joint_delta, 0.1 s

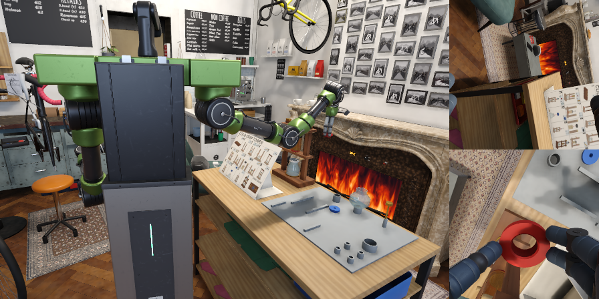R joints 71 64 67 21 -97 156, 344 -864 342, 1 2 -100, -79 61 1, 42, tips 0 -30 145, 12 29 146, -12 28 146. L joints 23 11 98 103 -86 86, 610 195 184, 57 -72 -40, -10 -54 84, 126, tips 0 75 145, 12 -74 147, -12 -74 147. Torso joints 576. Base. Camera -861 -97 657, 94 -17 -31, -17 -99 2

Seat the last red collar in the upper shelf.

R482571457558449464485t500509498i500493499m500494498 L500500499500500500500 B500500500
